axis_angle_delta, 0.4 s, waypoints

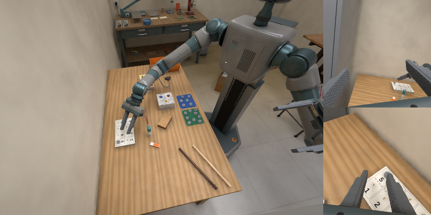R 839 -168 123, 65 23 -72, 33 -94 -1, 42. L 457 379 452, 86 -50 -7, -45 -83 34, 128. Base. Camera 932 338 864, -38 -53 -76, -80 61 -2

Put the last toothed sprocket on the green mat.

right position: 5.8 -1.9 -5.3; rotation: -0.03 -0.16 -0.99 5.5
left position: 0.0 0.0 0.0; rotation: 0.13 -0.77 -0.62 0.1
base: 0.0 0.0 0.0
